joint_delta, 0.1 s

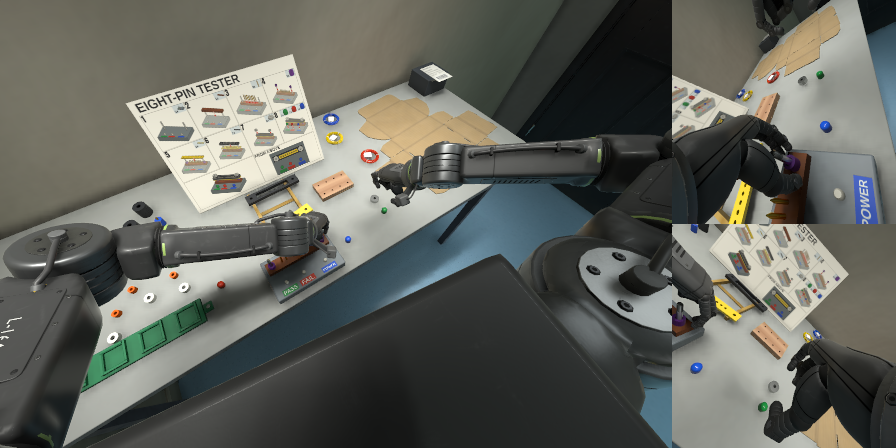R joints 79 85 -106 131 38 -45 56, 413 -296 937, 0 0 -100, 98 19 0, 28, tips 12 11 91, 13 68 92, 5 37 62, -8 34 56, -18 33 50. L joints 71 11 -109 102 29 -57 76, 409 -112 857, -2 -2 -100, -77 64 0, 30, tips 13 -18 105, 20 -61 106, 6 -60 106, -8 -35 52, -18 -33 48. Torso joints 779. Base. Camera 115 -29 1434, 47 -21 -86, -40 -92 0

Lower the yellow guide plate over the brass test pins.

R498488501500493493513499t500500500i500500500m500500500l500500500 L507502504510508493499501t500500500i500500500m500500500r500501503l500500501
